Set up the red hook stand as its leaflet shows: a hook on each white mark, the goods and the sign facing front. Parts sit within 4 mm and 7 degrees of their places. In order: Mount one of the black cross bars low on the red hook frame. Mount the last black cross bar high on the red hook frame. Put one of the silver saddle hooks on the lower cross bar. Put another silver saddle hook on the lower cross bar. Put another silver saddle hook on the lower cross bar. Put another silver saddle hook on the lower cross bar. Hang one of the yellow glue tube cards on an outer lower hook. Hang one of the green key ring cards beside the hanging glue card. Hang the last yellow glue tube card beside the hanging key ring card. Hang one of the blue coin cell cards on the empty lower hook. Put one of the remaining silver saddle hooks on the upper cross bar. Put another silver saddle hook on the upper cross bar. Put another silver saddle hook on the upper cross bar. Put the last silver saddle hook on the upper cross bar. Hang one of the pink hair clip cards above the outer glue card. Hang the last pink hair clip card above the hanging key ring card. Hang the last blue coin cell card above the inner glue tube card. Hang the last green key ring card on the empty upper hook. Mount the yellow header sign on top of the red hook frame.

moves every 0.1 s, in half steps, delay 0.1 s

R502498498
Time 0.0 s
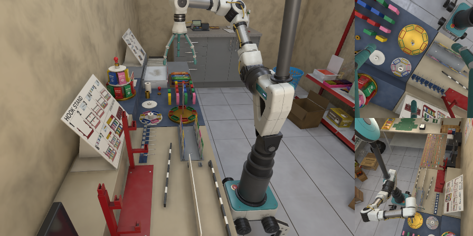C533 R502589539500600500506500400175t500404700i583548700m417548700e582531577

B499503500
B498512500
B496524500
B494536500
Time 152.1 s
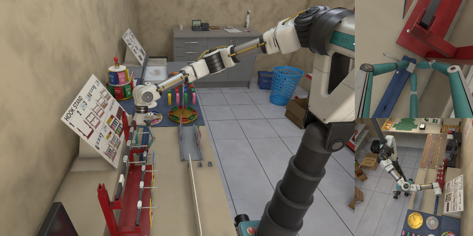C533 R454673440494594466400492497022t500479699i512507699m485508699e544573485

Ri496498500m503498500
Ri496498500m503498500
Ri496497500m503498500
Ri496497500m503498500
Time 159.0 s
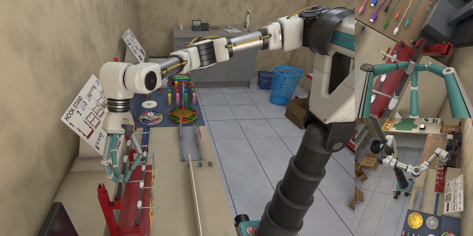C533 R457617352494594466400492497006t500482698i504503699m496503699e524554445

hold
hold
Rm522486489
R502498498t500512497i486491493m514491493
Rt500503499i503500498m498500498
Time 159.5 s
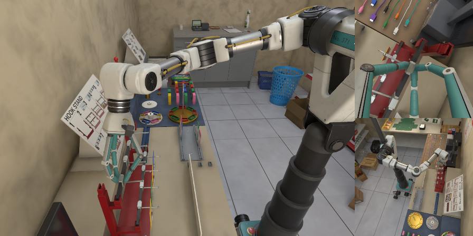C533 R457617352493594466400492497006t500482698i504503699m496504699e524554445

R504494497t500497501i514507500m486507500
R508480499t500496501i516507501m485507501
R512464502t500496502i515507502m485507502
R523456521t500498501i506503501m495503501
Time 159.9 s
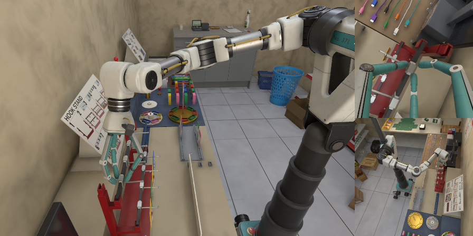C533 R457617352494594466400492497024t500480699i515509699m485509699e524553445

R534458542502500500500i501500500m499500500
R548466570504500499500i498499500m501499500
R558476591506500499500m501499500
R565488604508500499500e526496609
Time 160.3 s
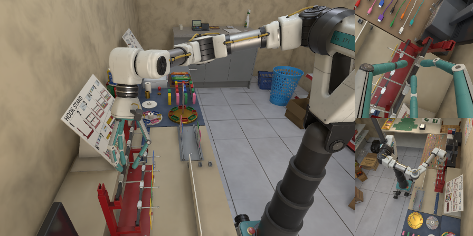C533 R463609361493594467400491497033t500477700i520511699m480511699e524552455

R568498607508500499500
R570508607510498499500
R570518605510498499500
R567526601512500498500
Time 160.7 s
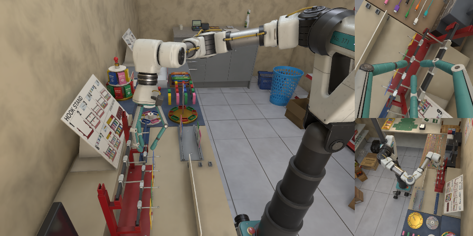C533 R475609381493596471400491496032t500477700i519511699m480511699e530552475

R567536599512500498500
R567544598512500498500
R564548596512500498500
R564552596512500498500
